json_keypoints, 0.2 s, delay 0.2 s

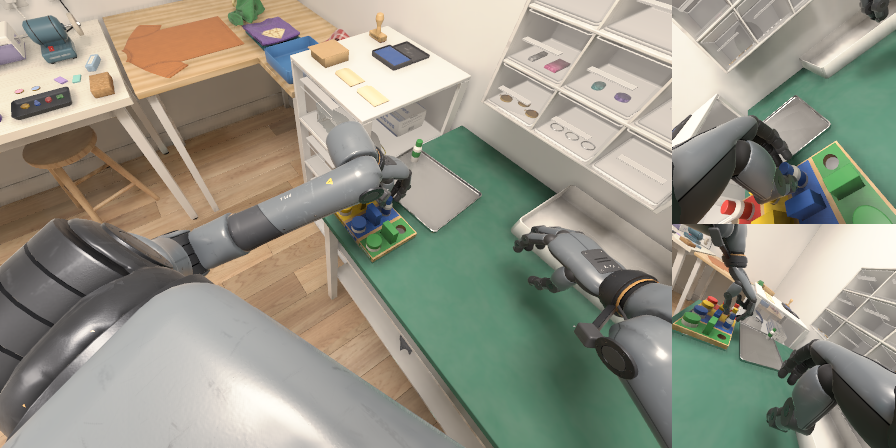R 494 -144 136, 24 20 -95, 73 60 32, 44, tips 17 17 124, 26 77 125, 6 77 125, -15 77 121. L 539 152 86, 1 -3 -100, -92 39 -2, 22, tips 16 -28 124, 25 -66 124, 6 -66 124, -13 -40 65. Base. Camera 111 37 610, 48 29 -83, 52 -85 0
{"right": {"points": [465.3, -168.5, 249.8, 470.9, -163.4, 125.8, 517.9, -125.0, 146.0], "thumb": [16.5, 16.5, 123.6], "index": [26.3, 76.7, 124.7], "middle": [5.6, 77.2, 124.7], "ring": [-15.3, 76.9, 120.8]}, "left": {"points": [537.9, 155.5, 205.5, 520.1, 160.4, 85.1, 558.4, 144.0, 86.0], "thumb": [16.4, -28.0, 123.6], "index": [25.2, -65.9, 124.4], "middle": [5.6, -66.4, 124.5], "ring": [-13.1, -39.9, 64.9]}, "base": [0.0, 0.0, 0.000]}

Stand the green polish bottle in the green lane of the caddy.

{"right": {"points": [465.3, -168.6, 249.7, 471.0, -163.5, 125.7, 518.0, -125.1, 146.0], "thumb": [16.6, 16.3, 123.6], "index": [25.9, 76.0, 124.7], "middle": [5.6, 76.8, 124.7], "ring": [-14.9, 76.3, 120.8]}, "left": {"points": [538.0, 155.4, 219.5, 520.3, 160.2, 99.1, 558.5, 143.9, 100.0], "thumb": [16.5, -28.0, 123.6], "index": [25.1, -66.1, 124.3], "middle": [5.6, -66.0, 124.5], "ring": [-13.2, -39.9, 66.1]}, "base": [-0.2, 0.0, 0.000]}
